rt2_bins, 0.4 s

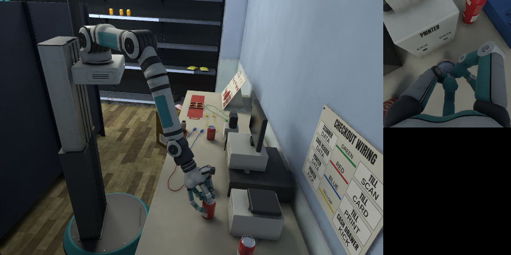R 520 -563 83, 47 -45 -76, -85 0 -52, 39, tips 0 21 112, 25 -8 108, 24 33 149, 15 -15 86, -38 -12 148. Base. Camera 306 -1207 760, 17 87 -46, 98 -16 5

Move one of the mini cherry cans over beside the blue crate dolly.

0 128 128 128 128 128 128 202 128 128 127 128 128 128 120 117 125 128 128 128 137 131 126 128 128 128
